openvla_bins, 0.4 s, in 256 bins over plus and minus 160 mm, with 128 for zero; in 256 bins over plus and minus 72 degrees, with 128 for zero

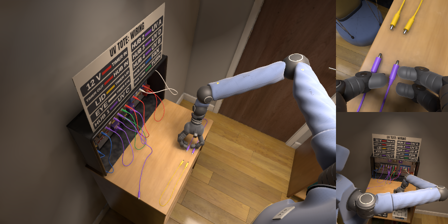R 122 205 1271, -17 84 51, -98 -20 0, 15, tips 0 -20 159, 15 18 160, -15 17 160. Base. Camera 1132, 7 -61 -79

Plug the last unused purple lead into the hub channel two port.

128 128 128 128 128 128 8 128 131 128 128 124 128 128 124 127 128 128 128
